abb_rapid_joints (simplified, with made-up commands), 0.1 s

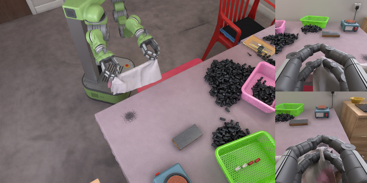R joints 73 -38 82 124 164 123 -138, 288 -497 193, 66 -66 -34, -71 -71 0, 0, tips 18 -3 146, 18 5 148, -18 8 145, -18 -7 144. L joints -58 6 65 74 140 85 -106, 471 -299 193, 71 -65 -27, -67 -74 -1, 0, tips 18 3 147, 18 -6 148, -18 -5 148, -18 10 148. Torso joints 374. Camera 583 -1133 1087, -14 53 -84, 97 26 0
T_ROB_R: MoveAbsJ [72.9,-38.3,81.5,124.4,163.9,122.8,-138.4], v10, fine, tool0;
T_ROB_R: g_MoveTo 0.0;
T_ROB_R: Set_thumb [18.4,-3.4,146.3];
T_ROB_R: Set_index [18.4,5.2,147.7];
T_ROB_R: Set_middle [-18.4,7.6,144.5];
T_ROB_R: Set_ring [-18.4,-7.2,144.4];
T_ROB_L: MoveAbsJ [-57.5,6.5,64.7,73.8,139.9,85.2,-105.9], v10, fine, tool0;
T_ROB_L: g_MoveTo 0.0;
T_ROB_L: Set_thumb [18.4,2.7,146.6];
T_ROB_L: Set_index [18.4,-5.9,147.8];
T_ROB_L: Set_middle [-18.4,-5.5,147.6];
T_ROB_L: Set_ring [-18.4,9.9,148.0];
Set_torso [373.9];

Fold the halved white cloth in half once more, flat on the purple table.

T_ROB_R: MoveAbsJ [73.2,-36.5,81.8,123.8,163.0,125.0,-139.1], v150, fine, tool0;
T_ROB_R: Set_thumb [18.4,29.6,121.7];
T_ROB_R: Set_index [18.4,-42.5,106.1];
T_ROB_R: Set_middle [-18.4,-32.1,113.3];
T_ROB_R: Set_ring [-18.4,32.7,113.0];
T_ROB_L: MoveAbsJ [-57.5,6.8,65.3,73.2,139.8,85.5,-106.2], v200, fine, tool0;
T_ROB_L: Set_thumb [18.4,-31.0,121.3];
T_ROB_L: Set_index [18.4,42.1,106.0];
T_ROB_L: Set_middle [-18.4,41.5,106.8];
T_ROB_L: Set_ring [-18.4,-40.7,107.2];
Set_torso [348.3];
